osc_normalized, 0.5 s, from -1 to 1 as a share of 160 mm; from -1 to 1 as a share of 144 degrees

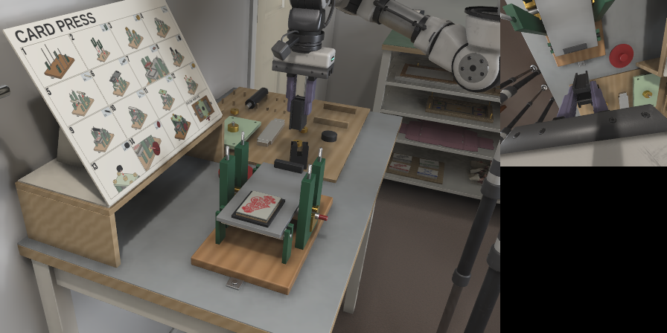R 578 226 201, 0 -1 -100, 100 -3 0, 25. Base. Camera 357 1095 550, 30 -82 -48, -93 -37 4

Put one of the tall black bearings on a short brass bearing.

[0.234, 0.607, 0.233, 0.003, 0.002, 0.003, 0.80, 0.000, 0.000, 0.000]
